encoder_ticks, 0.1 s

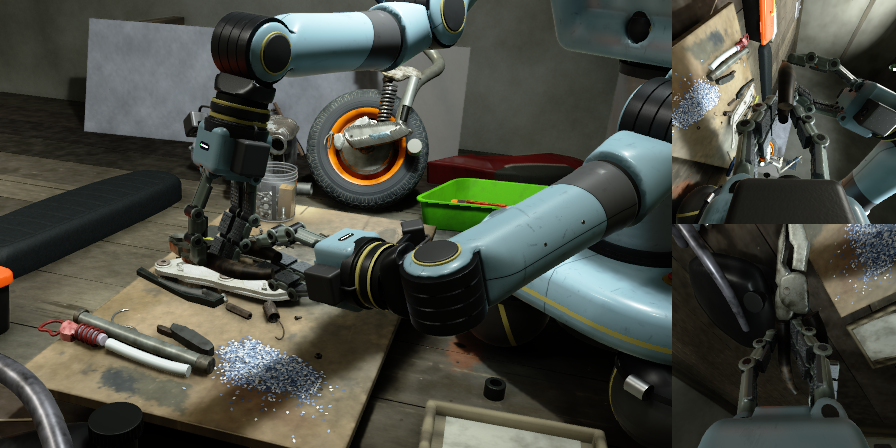R joints 81 -19 36 -12 -77 -80, 776 -34 381, 24 4 -97, -97 -8 -24, 17. L joints 66 -2 36 82 -73 -7, 723 4 390, 23 -95 -19, 16 -16 97, 17. Torso joints 9. Camera 1052 601 698, -53 -76 -37, -83 55 6
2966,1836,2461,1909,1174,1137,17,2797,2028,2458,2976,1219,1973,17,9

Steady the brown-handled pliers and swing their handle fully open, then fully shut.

2965,1836,2467,1912,1166,1129,0,2818,2032,2422,2978,1217,1960,0,9
